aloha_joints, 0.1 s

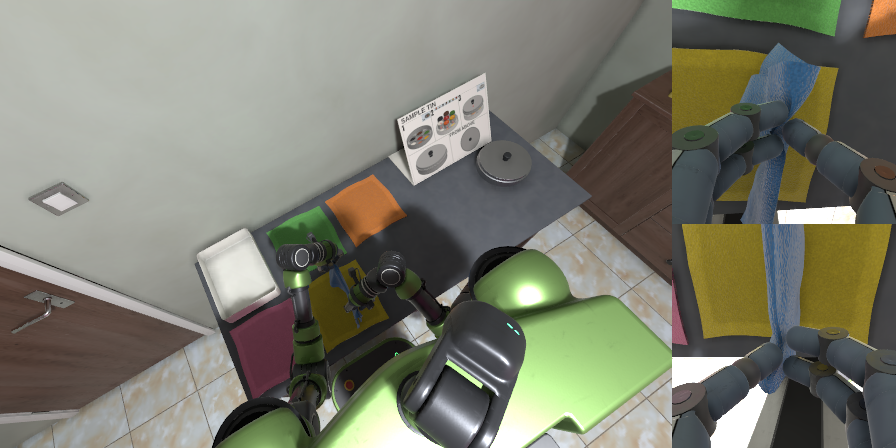R joints -19 -19 143 46 -97 125, 302 -40 941, 5 17 -98, 0 -99 -17, 0, tips 0 -10 145, 12 10 144, -12 6 147. L joints -23 10 113 42 -96 127, 470 -40 942, 5 -14 -99, 0 -99 14, 0, tips 0 8 144, 12 -6 147, -12 -7 144. Torso joints 614. Base. Camera 73 48 1980, 44 -15 -89, -49 -86 -10
[-0.404, 0.182, 1.980, 0.734, -1.673, 2.223, 0.00, 0.000, 0.008, 0.144, 0.012, -0.006, 0.147, -0.012, -0.007, 0.144, -0.329, -0.324, 2.487, 0.802, -1.697, 2.185, 0.00, 0.000, -0.010, 0.145, 0.012, 0.010, 0.144, -0.012, 0.006, 0.147, 0.614, 0.000, 0.000, 0.000]

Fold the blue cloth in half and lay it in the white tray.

[-0.406, 0.183, 1.978, 0.733, -1.672, 2.224, 0.00, 0.000, -0.007, 0.136, 0.012, 0.010, 0.139, -0.012, 0.000, 0.141, -0.325, -0.326, 2.488, 0.805, -1.699, 2.182, 0.00, 0.000, 0.007, 0.136, 0.012, 0.004, 0.142, -0.012, -0.012, 0.138, 0.614, -0.001, 0.052, -0.001]
